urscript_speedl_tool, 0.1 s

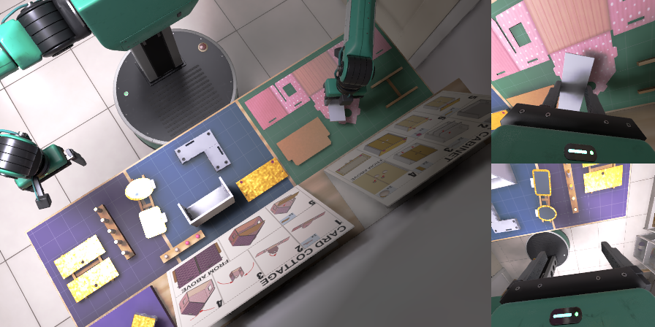R -461 1013 180, 0 100 0, -83 0 -55, 110. L 273 1221 445, -5 100 -3, 100 5 6, 47. Base. Camera 1288, 0 98 20, 100 0 0

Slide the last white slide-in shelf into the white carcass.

speedl(in_tool([0.000, 0.000, 0.000, 0.00, 0.00, 0.00]), a=5) # right
rq_move(0) # right
speedl(in_tool([-0.119, -0.244, -0.010, 0.08, -0.03, 0.60]), a=5) # left
rq_move(170) # left
set_base([0.000, 0.000, 0.00])
